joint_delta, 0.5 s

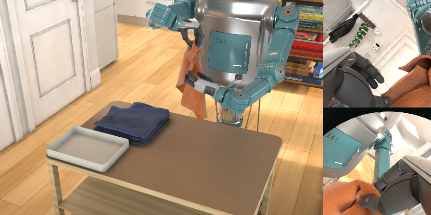R joints 96 9 -64 44 134 -115 -82, 447 -51 1262, -27 22 -94, -72 60 35, 3, tips 23 34 125, 20 55 127, 4 48 124. L joints 56 2 -25 41 122 -83 -7, 506 -28 1158, -70 -71 10, -71 68 -19, 26, tips 15 -26 125, 21 -67 125, 4 -67 125. Torso joints 397. Base. Camera 1956 509 1829, -80 -38 -47, -43 90 0

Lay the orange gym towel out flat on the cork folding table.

R500499500499500499499497t494517494i499486496m500498499 L453498493598485548538501t500500500i500500500m500500500 B500500500
